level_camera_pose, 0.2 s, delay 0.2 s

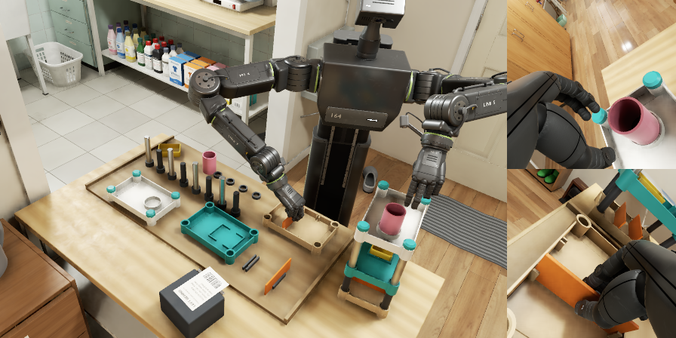R 175 909 966, 8 100 0, 80 -7 -59, 3, tips 13 30 104, 21 45 106, 6 45 105, -9 35 47, -18 35 43. L 392 616 735, 0 100 0, 38 0 92, 40, tips 13 -13 104, 20 -65 105, 5 -66 106, -9 -34 56, -18 -33 50. Base. Camera 1796, 3 61 80, 100 -6 0
R544727491508600500580493441003t500500500i500500500m500500500r500500500l500500500 L598654434500600500538500592040t500500500i500500500m500500500r500500500l500500500 B500500500

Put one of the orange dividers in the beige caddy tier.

R544721491508600500580493441031t500488500i499519498m500515500r500498504l500498504 Lt500501500r500499499
